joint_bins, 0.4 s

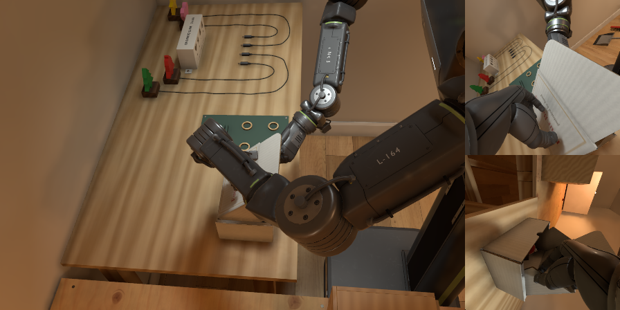R joints 39 35 -102 99 -43 -36 32, 422 -22 115, 82 -1 -58, 2 100 0, 0, tips 12 35 105, 14 45 105, 5 38 53, -9 36 47, -18 35 43. L joints 58 29 -83 78 84 -63 -44, 482 83 169, -10 25 -96, 0 97 25, 25, tips 13 -13 105, 13 -66 106, 6 -37 63, -8 -33 55, -18 -33 50. Torso joints 933. Base. Camera 344 646 983, 15 -61 -78, -99 -12 -10

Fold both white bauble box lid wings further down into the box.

128 128 128 128 128 128 128 0 129 128 128 128 128 128 128 128 128 128 128 128 128 128 128 127 128 128 128 127 129 128 80 128 128 128 128 128 128 128 128 128 128 128 128 128 128 128 128 128 128 128
